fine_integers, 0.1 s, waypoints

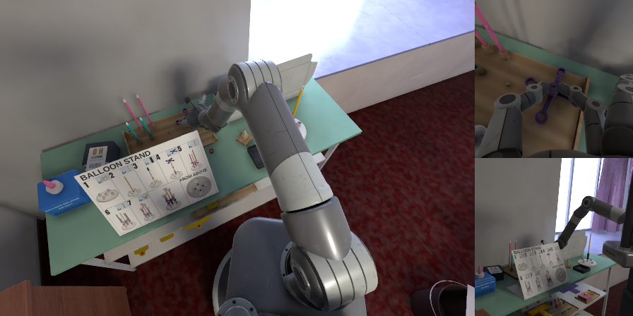R 688 487 68, 50 61 -61, 79 -60 5, 15, tips 0 -21 175, 30 120 161, 0 17 177, -30 120 161. Camera 5 165 938, 48 6 -87, 12 -99 0
68799,48660,6826,-22664,-11583,-11430,1526,0,-2119,17536,3034,11984,16131,0,1737,17703,-3034,11976,16137

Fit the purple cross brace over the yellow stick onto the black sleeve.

70907,47916,15826,-22585,-11680,-11363,26,0,539,16246,3034,10858,16946,0,-2040,15564,-3034,10901,16952
